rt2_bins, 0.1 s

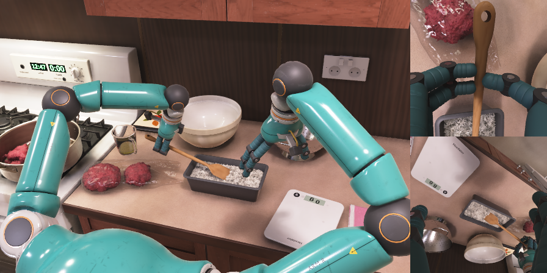R 363 -257 291, 21 14 -97, -57 82 0, 126, tips 0 -75 146, 12 74 147, -12 74 147. L 570 132 126, 21 36 -91, 98 -6 21, 5, tips 0 12 129, 12 -9 130, -12 -10 130. Camera -362 -377 836, 78 31 -54, 33 -94 -6

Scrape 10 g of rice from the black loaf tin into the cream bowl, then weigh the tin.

0 128 128 128 128 128 128 0 128 128 128 128 128 128 128 128 128 128 123 125 125 129 127 255 128 128 128 128 128 128 128 128 128
